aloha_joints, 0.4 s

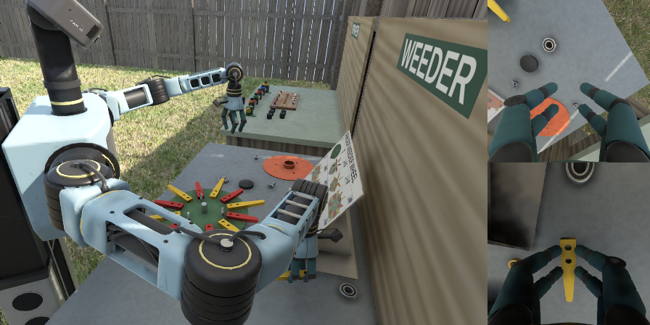R joints 84 61 -93 99 -95 82 -32, 486 -296 62, 0 0 -100, -33 -94 0, 16, tips 19 -17 130, 19 16 131, -19 16 131, -19 -16 131. L joints 88 46 -72 67 -98 105 120, 571 340 198, 0 0 -100, -18 98 0, 31, tips 19 24 131, 19 -24 131, -19 -23 131, -19 23 131. Torso joints 679. Base. Camera 150 -698 619, 37 81 -46, 92 -40 3
[1.528, 0.797, -1.250, 1.163, -1.715, 1.825, 2.095, 0.28, 0.019, 0.024, 0.131, 0.019, -0.024, 0.131, -0.019, -0.023, 0.131, -0.019, 0.023, 0.131, 1.459, 1.056, -1.624, 1.719, -1.653, 1.427, -0.559, 0.15, 0.019, -0.017, 0.130, 0.019, 0.016, 0.131, -0.019, 0.016, 0.131, -0.019, -0.016, 0.131, 0.679, 0.000, 0.000, 0.000]

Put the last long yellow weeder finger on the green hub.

[1.528, 0.796, -1.250, 1.161, -1.716, 1.824, 2.094, 0.28, 0.019, 0.024, 0.131, 0.019, -0.024, 0.131, -0.019, -0.023, 0.131, -0.019, 0.023, 0.131, 1.511, 1.063, -1.587, 2.077, -1.634, 1.526, -0.649, 0.01, 0.019, -0.007, 0.126, 0.019, -0.001, 0.124, -0.019, 0.001, 0.125, -0.019, -0.002, 0.124, 0.679, 0.000, 0.000, 0.000]
